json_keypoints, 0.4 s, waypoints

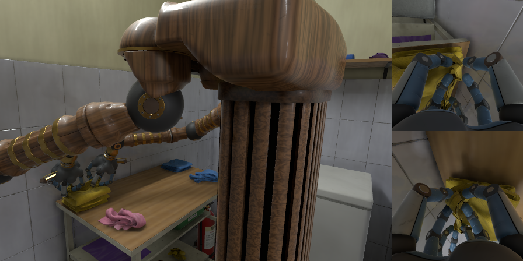R 830 -40 90, 52 11 -85, -52 83 -21, 32, tips 0 -27 177, 27 0 176, 0 25 176, -26 0 176. L 853 102 95, 50 -16 -85, 57 80 19, 38, tips 0 29 178, 29 0 178, 0 -29 178, -29 0 178. Base. Camera -287 607 592, 57 -80 -17, -81 -59 3
{"right": {"points": [767.8, -53.6, 191.3, 844.0, -61.8, 95.4, 816.7, -18.4, 84.3], "thumb": [0.0, -26.7, 176.8], "index": [27.3, 0.2, 176.4], "middle": [0.3, 25.3, 176.2], "ring": [-25.7, -0.1, 176.1]}, "left": {"points": [792.7, 121.8, 196.7, 869.8, 125.5, 100.3, 836.3, 79.1, 89.4], "thumb": [0.0, 28.6, 177.8], "index": [28.8, 0.0, 177.5], "middle": [-0.1, -29.2, 177.8], "ring": [-28.7, -0.2, 177.7]}, "base": [0.0, 0.0, 0.000]}

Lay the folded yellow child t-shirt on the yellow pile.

{"right": {"points": [776.7, -54.1, 197.4, 855.1, -59.4, 103.8, 831.0, -20.5, 93.2], "thumb": [0.0, -24.2, 176.4], "index": [24.2, 0.2, 175.1], "middle": [0.3, 23.1, 175.2], "ring": [-23.3, -0.1, 175.2]}, "left": {"points": [800.7, 123.0, 202.1, 882.9, 127.6, 109.6, 848.1, 78.7, 96.6], "thumb": [0.0, 30.7, 178.3], "index": [30.3, 0.0, 178.5], "middle": [-0.1, -30.4, 179.0], "ring": [-30.2, -0.2, 178.8]}, "base": [0.0, 0.1, 0.000]}
